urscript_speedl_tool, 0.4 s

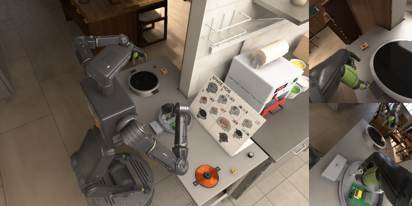R 95 1126 837, -1 100 2, -52 -2 85, 3, tips 16 34 125, 16 59 126, 7 45 63, -10 43 56, -22 42 51. L -84 1092 1323, 6 98 -18, -94 -1 -35, 47, tips 15 -4 124, 15 -90 125, 6 -44 74, -10 -41 66, -21 -39 59. Base. Camera 1205, 2 76 65, 100 -2 0

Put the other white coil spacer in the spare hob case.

speedl(in_tool([0.000, 0.001, 0.021, 0.00, 0.00, 0.00]), a=5) # right
rq_move(255) # right
set_thumb([0.000, 0.000, 0.000]) # right
set_index([0.000, 0.000, 0.000]) # right
set_middle([0.000, 0.000, 0.000]) # right
set_ring([0.000, 0.000, 0.000]) # right
set_little([0.000, 0.000, 0.000]) # right
speedl(in_tool([0.000, 0.000, 0.000, 0.00, 0.00, 0.00]), a=5) # left
rq_move(128) # left
set_thumb([0.000, 0.000, 0.000]) # left
set_index([0.000, 0.000, 0.000]) # left
set_middle([0.000, 0.000, 0.000]) # left
set_ring([0.000, 0.000, 0.000]) # left
set_little([0.000, 0.000, 0.000]) # left
set_base([0.000, 0.000, 0.000])
